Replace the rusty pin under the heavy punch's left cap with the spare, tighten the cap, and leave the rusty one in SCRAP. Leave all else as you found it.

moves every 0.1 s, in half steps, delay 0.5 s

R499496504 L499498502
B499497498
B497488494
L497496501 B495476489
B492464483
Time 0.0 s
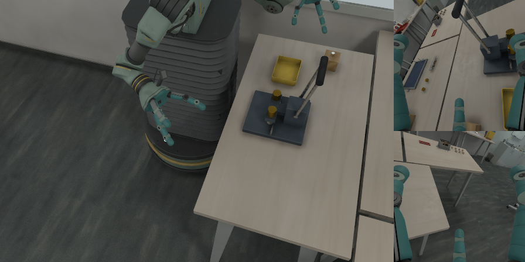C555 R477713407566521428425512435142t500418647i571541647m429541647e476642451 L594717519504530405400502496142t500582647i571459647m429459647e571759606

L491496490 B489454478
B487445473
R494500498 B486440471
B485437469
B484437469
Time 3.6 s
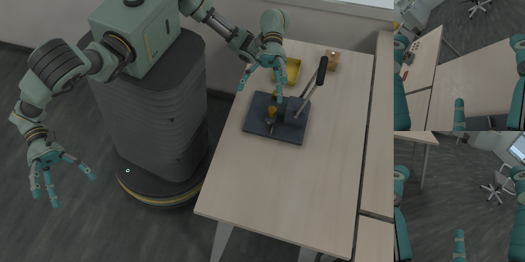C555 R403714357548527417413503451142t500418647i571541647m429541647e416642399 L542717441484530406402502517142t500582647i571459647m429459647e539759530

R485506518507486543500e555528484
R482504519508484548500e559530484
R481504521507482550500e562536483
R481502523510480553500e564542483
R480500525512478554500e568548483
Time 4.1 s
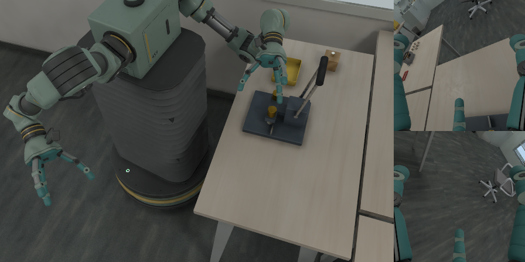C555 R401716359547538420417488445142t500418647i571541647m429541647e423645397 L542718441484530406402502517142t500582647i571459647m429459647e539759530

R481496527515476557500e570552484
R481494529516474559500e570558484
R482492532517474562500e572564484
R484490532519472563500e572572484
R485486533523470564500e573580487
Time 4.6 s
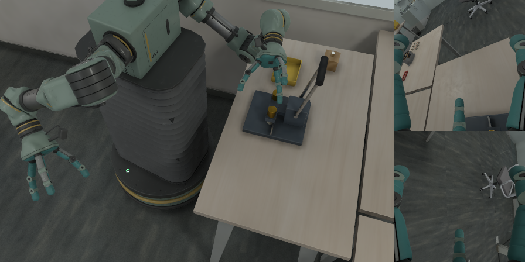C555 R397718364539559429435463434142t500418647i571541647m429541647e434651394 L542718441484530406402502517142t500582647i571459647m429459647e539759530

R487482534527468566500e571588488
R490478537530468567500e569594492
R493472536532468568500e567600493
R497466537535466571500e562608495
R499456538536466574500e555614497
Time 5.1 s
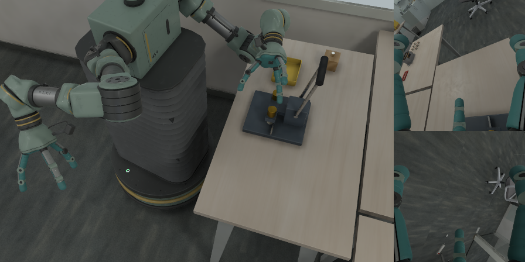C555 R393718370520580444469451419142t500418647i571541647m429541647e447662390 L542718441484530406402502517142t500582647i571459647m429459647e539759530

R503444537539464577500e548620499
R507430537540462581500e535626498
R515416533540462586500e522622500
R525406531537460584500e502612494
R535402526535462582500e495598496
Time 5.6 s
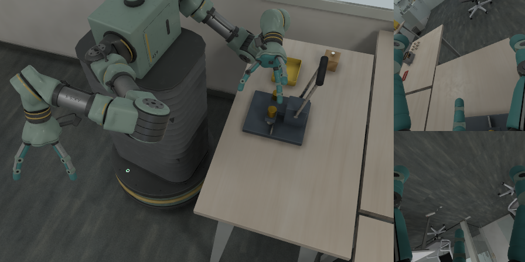C555 R390713377487593465511466407142t500418647i571541647m429541647e460680388 L542717441484530406402502517142t500582647i571459647m429459647e539759530

R547402524536464580500e480590490
R558408522536466580500e478586492
R571416520538468581500e471582491
R585428519542472582500e470580495
R597440520546476583500e465578496
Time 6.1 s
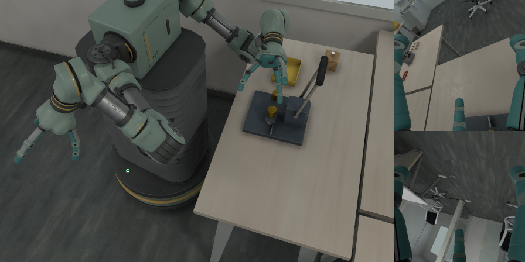C555 R392697384442579480545510411142t500418647i571541647m429541647e467704388 L542718441484530406402502517142t500582647i571459647m429459647e539759530

R606456520549482585500e462578499
R614472521549488587500e458576499
R619488525547496586500e453572499
R619506536535510584500e445568499
R609522556507528573500e433554492
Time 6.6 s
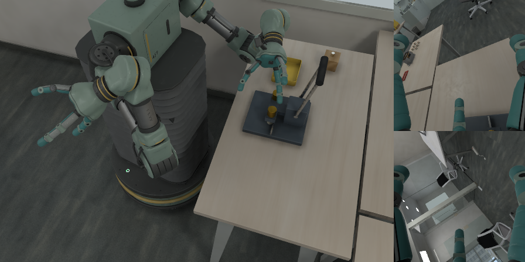C555 R405679388411540479543559432142t500418647i571541647m429541647e461721386 L542717441484530406402502517142t500582647i571459647m429459647e539759530

R586536579461546558500e421534483
R558542597414554540500
R535542599378552529500
R525542593364546526500
R524544584362540527500e445470477
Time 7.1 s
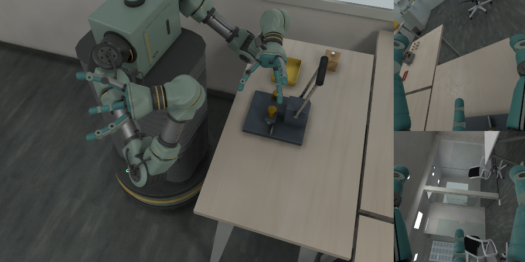C555 R429674393403487480497591458142t500418647i571541647m429541647e452736385 L542718441484530406402502517142t500582647i571459647m429459647e539759530

R526548574366536533500e456468481
R527550564371534537500e463470484
R528554556375534543500e467468485
R529560549381536545500e471468487
R527564542386536547500e476466489
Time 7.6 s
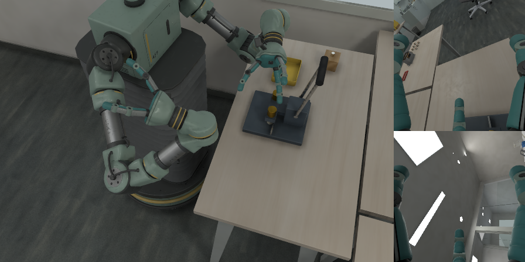C555 R441682413412466533455542422142t500418647i571541647m429541647e435738380 L542717441484530406402502517142t500582647i571459647m429459647e539759530

R527566536390538548500e480468490
R525566531394538548500e484470492
R522566526398540545500e486470492
R520568520403542542500e489470494
R518566513406544539500e489470494
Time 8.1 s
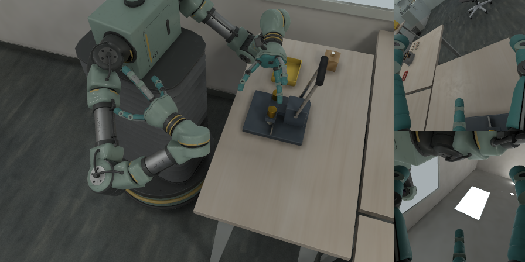C555 R447695426432494573437455437142t500418647i571541647m429541647e426731376 L542718441484530406402502517142t500582647i571459647m429459647e539759530

R519564507409546536500e491474495
R518560503413548532500
R520556499418550525500
R520552493424552521500
R519546488428552516500
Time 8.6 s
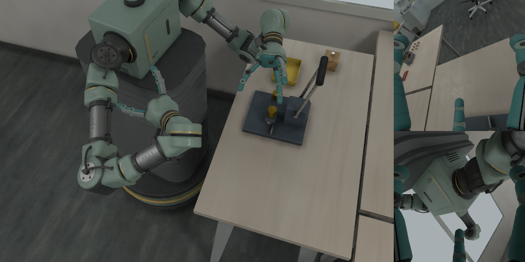C555 R453711431450533580452412506142t500418647i571541647m429541647e421724374 L542718441484530406402502517142t500582647i571459647m429459647e539759530

R519542484434554511500
R522536482438554506500
R523530479443554504500
R524524477448552502500
R523520474452552497500e496476499
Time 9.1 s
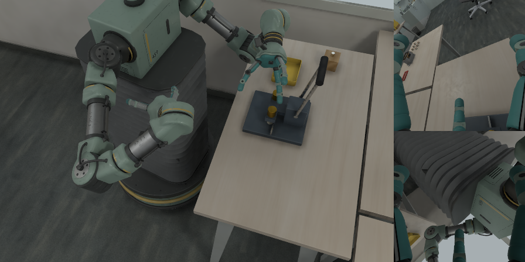C555 R457724430465568564484428568142t500418647i571541647m429541647e420718373 L542718441484530406402502517142t500582647i571459647m429459647e539759530

R522516476457550495500e496478499
R520510475460548492500e492476499
R522506476466546489500
R520502475468542488500
R519502477471540487500
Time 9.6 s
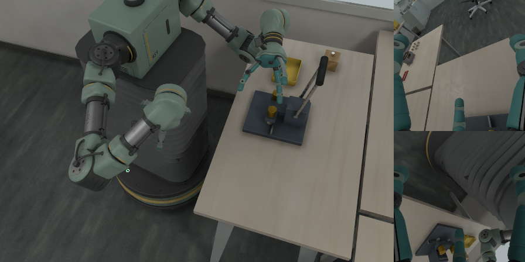C555 R463732424482590540518463591142t500418647i571541647m429541647e419714373 L542718441484530406402502517142t500582647i571459647m429459647e539759530

R519498479475538486500
R517496483478534485500e498486499
R515494484482530487500e494486498
R512494485483528487500
R511492487486524486500
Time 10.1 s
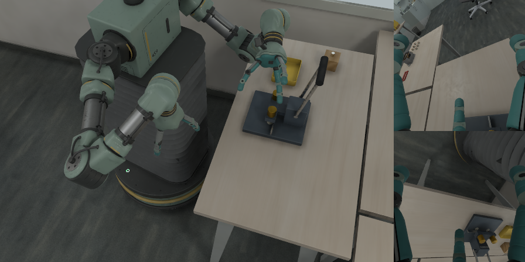C555 R468735418498598518547485587142t500418647i571541647m429541647e417710373 L542717441484530406402502518142t500582647i571459647m429459647e538759531

R511492489490522488500
R509492493491518490500
R507494494492514493500
R506494496494510493500
R503496497496508494500
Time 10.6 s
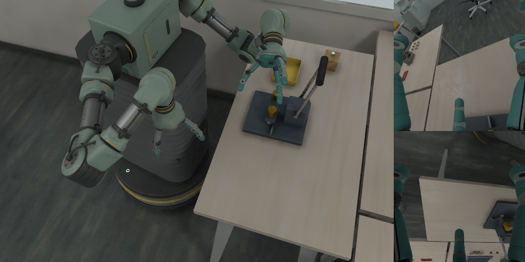C555 R472735413510599503565491575142t500418647i571541647m429541647e417707373 L542718441484530406402502517142t500582647i571459647m429459647e539759530

hold
R499496502
hold
hold
hold
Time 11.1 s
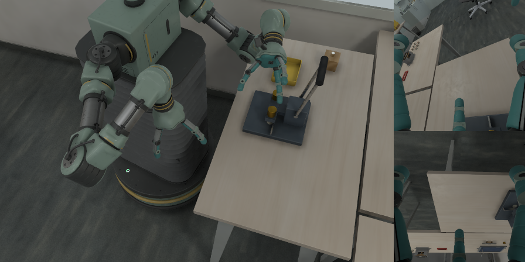C555 R474734411517599495573491568142t500418647i571541647m429541647e416706373 L542718441484530406402502517142t500582647i571459647m429459647e539759530

hold
R498496506
hold
hold
R499496504
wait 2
R508498512500502500500t500505500i496498500m504498500 L501500513501498503500t500495500i495503500m505503500
R522500521499504502500t500512500i490494500m510494500 L505504526505496504500t500488500i489506500m511506500
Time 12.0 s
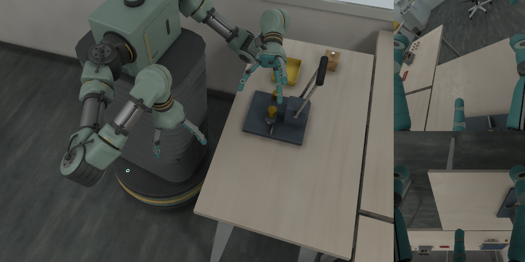C555 R474734411518598495574490567142t500418647i571541647m429541647e416706373 L542718441484530406402502517142t500582647i571459647m429459647e539759530

R540502534501506503500t500512500i490494500m510494500 L510510542510492508500t500488500i490506500m510506500
R555504546503508503500t500509499i491495499m509495499 L515514557515488512500t500490500i491505500m509505500
R570508558503512503500t500506500i491495500m509495500 L519518574519484518500t500494500i490506500m509506500e517498551
R582510567503514503500t500505500i490494500m510494500 L521522585521482519500t500495500i490506500m510506500e518498560
R588510572503516503500t500505500i490494500m510494500e630500534 L522524594522478521500t500495500i491505500m509505500e519496569
R591512575505516504500t500507500i490494500m510494500e624492540 L523526598522476521500t500494500i490506500m510505500e519494575
R593512576505516504500t500508500i490494500m510494500e617492546 L523526598522474521500t500493500i490506500m510505500e515494578
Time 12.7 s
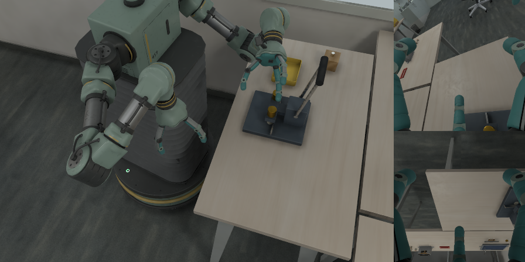C555 R477734413517598494575491565127t500429647i562536647m438536647e422706373 L543718444485532407401500516126t500571647i561464647m439464647e540759533

R593512578505516504500t500508500i490494500m510494500 L523526598523474519500t500492500i490506500m510506500
R593510578505516504500t500508500i490494500m510494500 L523526598523474519500t500491500i490506500m510506500e515484596
R591512575505516504500t500508500i490494500m510494500 L525528599521472519500t500491500i490506500m510506500e511482600
R591512575505516504500t500509500i489494500m511494500 L525528599519472518500t500491500i489506500m511506500e504484598
R591512575503516503500t500511500i491495500m509495500 L523528598519470518500t500490500i489506500m511506500e498490591
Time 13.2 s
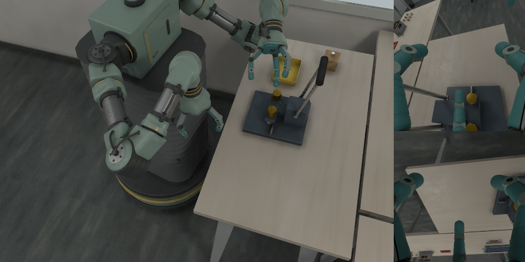C555 R491736424514599495581492558102t500437647i549528647m451528647e447706378 L547723458492543410401487503102t500563647i550471647m450471647e544759546

R591512575502516505500t500512500i495497500m505497500 L524526596517468517500t500488500i489506500m511507500e492490584
R592512573502516505500t500512500i497498500m503498500 L522528596518468515500t500488500i490506500m510506500e488492583
R592512573502516505500t500502499i498499499m502499499 L524528596516468515500t500487500i495503500m505503500e483492579
R592512573503518503500t500510497i485491494m515491494 L524528596516466515500t500487499i496502499m504502499
R590512572503518503500t500504500i499500500m501500500 L524528596514466514500t500495499i493504498m507504498
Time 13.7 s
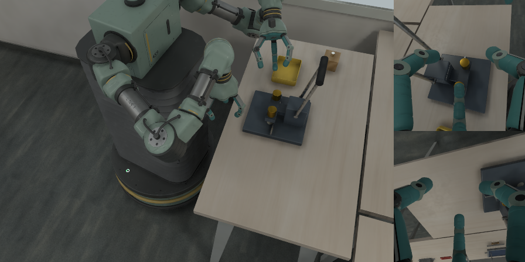C555 R513739441509600498588493547067t500451647i533519647m467519647e470706390 L554730481503557418406473478068t500549647i533481647m467481647e546756565

R590512572505518504500t500503501 L524528596514464514500t500485493i478513488m522513488
R588518572505518504500t500501500i501501501m499501501 L522528596513464511500t500497500i499501500m501501500e467482594
R587522569503516503500t500501501i503502501m497502501 L522526596511464511500t500488496i489506494m511507494e462482590
R577530561503516503500t500501500 L520526595510464508500t500505503i512493505m489493505e458488583
R568532553501514503500 L521526591510464508500t500503503e456494571
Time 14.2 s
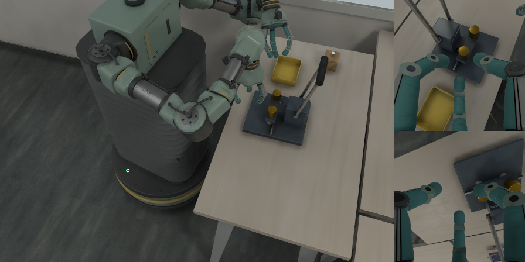C555 R530742455504600499593496537050t500463646i527515646m473515646e488707407 L559736500512566426416467457039t500532647i521488647m478487647e543755583

R551538541501512503500 L518524582509466505500t500505503e458496559
R536538530501510503500 L516520572507470505500i505497502m495497502e460492555
R521536519502508501500i501500500m499500500 L511516555505478504500e467490547
R512532509502506501500 L508510541504484501500e475488538
R503522503 L504504523502490501500
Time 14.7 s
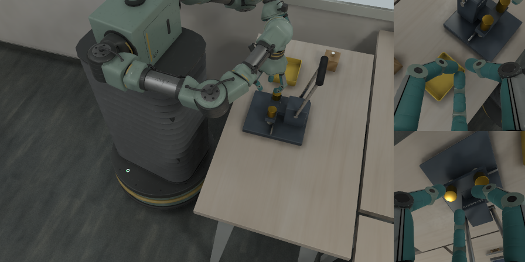C555 R551747472500600501597500524043t500469647i525515646m475515646e500707427 L565744522525574438435465432011t500518643i509495642m490495642e536752602

L500500511
hold
hold
hold
hold
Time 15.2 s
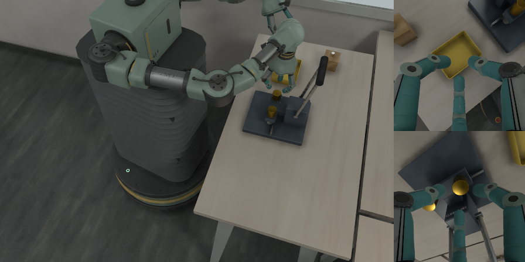C555 R559755478498600502599502517045t500469646i527515647m473515647e504711438 L569748537534578447451466419030t500523646i520488646m481488646e528751614

hold
R496496499 L496496499
R495496496
L494494498
hold
L496496499
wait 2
R497506501t500502500i497498499m503498499
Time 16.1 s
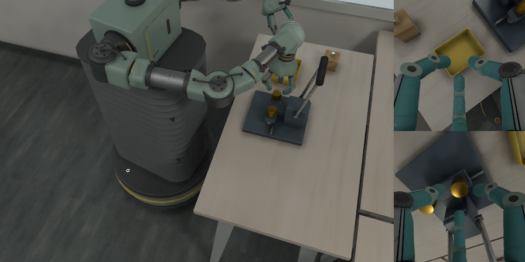C555 R560757478498600502599502516046t500469646i527515647m473515647e504713438 L569749538535578448453466418030t500523646i520488646m480488646e527750615

R497516503t500510497i487493495m513493495
R497530503t500504499i494497498m506497498
R497538501t500511496i486492494m514492494
R497538501t500496502i506504503m494504503
R498532499t500495502
R498518499
Rt500502501i499499501m497502504
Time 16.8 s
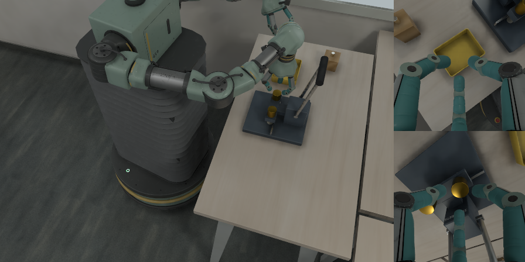C555 R560758478498600502599502516038t500472646i523513645m477513645e504713438 L569749538535578448453466418030t500523646i520488646m480488646e527750615

R496514499
Rt500505500
Rt500505500i496498500m497503505
Rt500505500i496498500m496503505
Rt500499500i496498500m496503505
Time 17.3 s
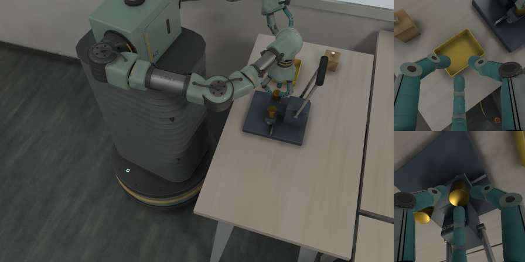C555 R560763479498600502599501516032t500473646i522513646m484509642e503717438 L569748538535578448453466418030t500523646i520488646m480488646e527750615

Rt500499500i496497500m497502505
Ri501500500
Ri501500500
Rm498502504
hold
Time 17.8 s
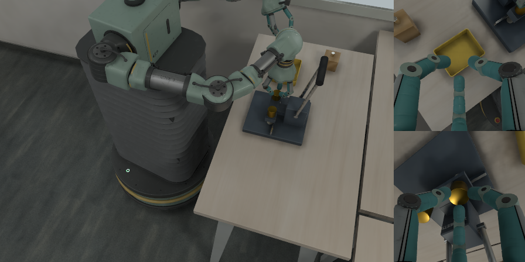C555 R560763478499600501599501516024t500478647i519511647m486508642e503717438 L569749538535578448453466418030t500523646i520488646m480488646e527750615

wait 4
Rt500506498i492496497m500501502
Rt500507497i492495496m500500501
hold
Rm501500501
Rt500503499i494496498m502500501
Rt500504499i493496497m503499501
Ri492495496m504498500
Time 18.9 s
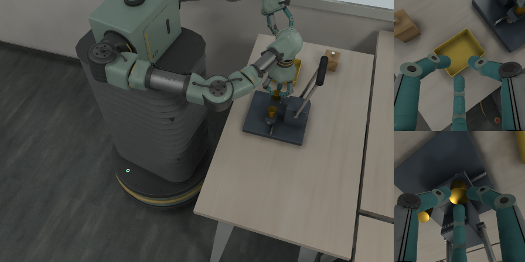C555 R560763478499600501599500516021t500479646i517510646m486507642e503717438 L569749538535578448453466418030t500523646i520488646m480488646e527750615

Rt500505499i491495496m506498500
R493514502501494503500t500505498i490494495m506498499
R496514500502480501500t500505498i490493495m505498499
R496514500500458500500t500505498i489491494m504498498
R496512499500432500500t500506498i489490494m504498498
R499512497500404500500i489489493m504498498
R500512496500382500500t500507497i490487493m503498498
R500512496500366500500t500508496i489487492m503498498
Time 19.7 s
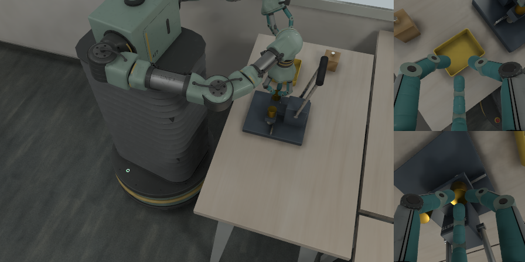C555 R560763478499600502599501516014t500484644i514510645m489506642e503717438 L569748538535578448453466418030t500523646i520488646m480488646e527750615

R501512496498358499500t500509496i488486491m503498498
R501512496498354499500
R501512498500354500500t500511495i486485490m503498498
R503512499500354500500
R503512499500354500500t500513494i484485488m503498498
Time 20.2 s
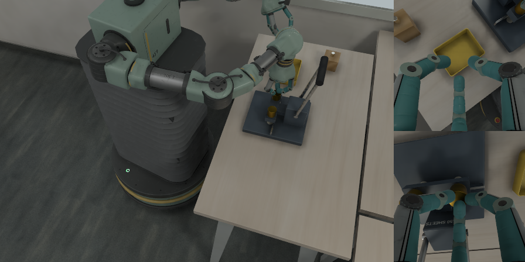C555 R559763479497600502584501555009t500485643i510513644m495503640e504714438 L569748538535578448453466418030t500523646i520488646m480488646e527750615

R502512501501354498500i483484487m503498498
R502512501503354499500t500514493m503498498
R501512503502354501500t500515493i481483486m503499498
R500512504502354501500i481482485m503499498
R500512506500352500500t500515492i480481484
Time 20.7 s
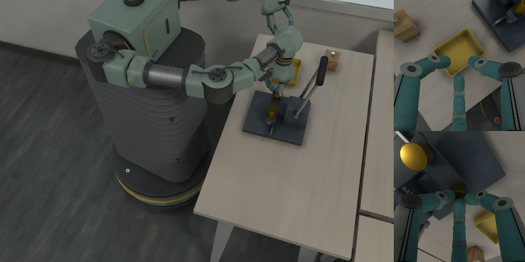C555 R559763479497600498499502600006t500484643i510512644m499501637e504707439 L569748538535578448453466418030t500523646i520488646m480488646e527750615

R497512507502352501500t500516491i480480483m502498498
R496512509502352501500i479479482
R495510509501354503500e498502495
R493510508501354503500e498500495
R491510507501354503500e500504496
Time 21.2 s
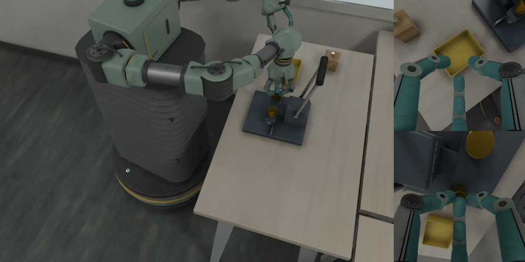C555 R559763477500600496410502543007t500486643i509514644m503498634e504701437 L569748538535578448453466418030t500523646i520488646m480488646e527750615

R489510507501354503500e501498498
R489510507501354503500
R488510504500354504500
R489510502499354504500
R487510500499354504500
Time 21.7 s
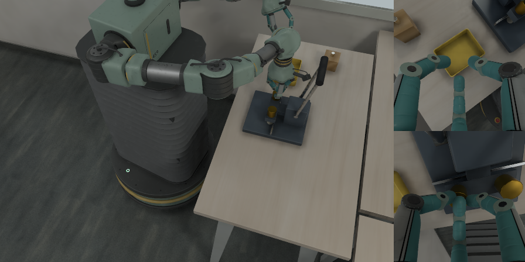C555 R561763478504600498417502444008t500486643i508515644m505497633e503698436 L569749538535578448453466418030t500523646i520488646m480488646e527750615

R488510498499354502500
R489510496499380502500
R491510495499424502500
hold
hold
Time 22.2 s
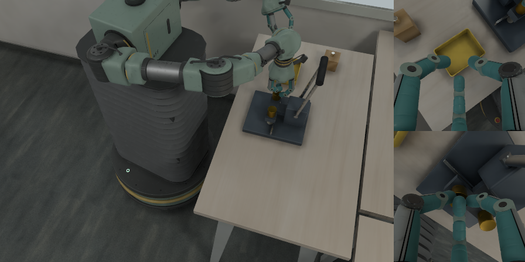C555 R561763479504600502506501400008t500486643i508515644m505497632e502695435 L569749539535578448453466418030t500523646i520488646m480488646e527750615

hold
hold
R492502493t500515492i480480483m500500501
R492492493t500509496i486484489m494504505
R492488493497514501500t500496501i501492498m481511511
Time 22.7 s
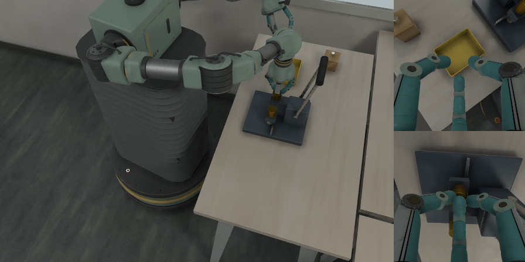C555 R560763480502600504571501429008t500486643i508516644m505497632e502694436 L569749539535578448453466418030t500523646i520488646m480488646e527750615

R492484493497536501500t500487503i513500502m472516513
R493484495499574502500t500486503i515502502
R494488500500610500500i515504503m486508505e502510501
R497494501500634500500i508501501
R497498501500644500500t500499500i502499500
R498498499501646498500
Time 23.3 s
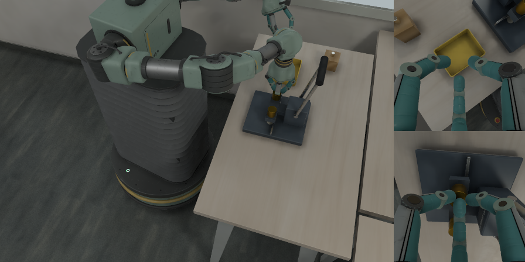C555 R560763479501600503570501428009t500484644i511513644m495503640e502693436 L569749538535578448453466418030t500523646i520488646m480488646e527750615

R496498499501646498500m499500500
R496498499501646498500
R496496499500648500500
R497498501500648500500e506520513
R497498501500648500500
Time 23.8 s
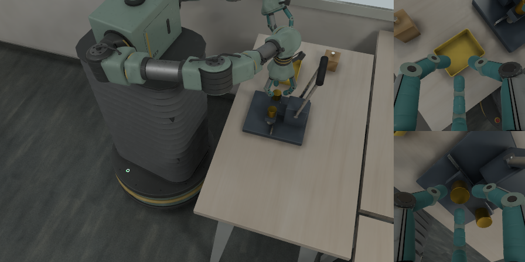C555 R560761479502600501506501400040t500472647i525515646m477514647e502694435 L569749538535578448453466418030t500523646i520488646m480488646e527750615

R497498501500646500500
R496498499500646500500
R496496499501646498500
R496498499501648498500
R497498501500648500500e504524512
